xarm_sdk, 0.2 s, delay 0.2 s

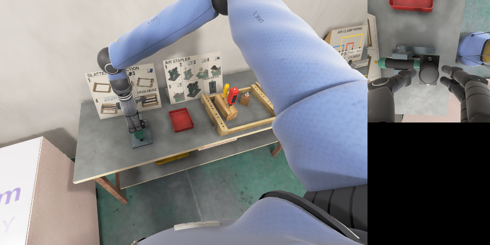R 719 64 183, 0 0 -100, -100 -1 0, 57, tips 0 -40 177, 15 39 178, -15 39 178. Base. Head -17 51. Camera 131 -25 852, 60 -18 -78, -29 -96 0
arm.set_servo_cartesian([718.6, 64.2, 183.3, 179.8, -0.2, -89.2])
arm.set_gripper_position(318)
arm.move_thumb(0.0, -40.3, 176.9)
arm.move_index(15.2, 39.2, 177.9)
arm.move_middle(-15.2, 39.2, 178.0)
base.move(0.0, 0.0, 0.0)
head.move(-16.7, 50.9)

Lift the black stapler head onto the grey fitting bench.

arm.set_servo_cartesian([719.3, 63.6, 182.0, 179.8, -0.2, -89.2])
arm.set_gripper_position(250)
arm.move_thumb(0.0, -31.3, 176.9)
arm.move_index(15.2, 31.2, 177.9)
arm.move_middle(-15.2, 31.2, 178.0)
base.move(0.2, 0.1, 0.0)
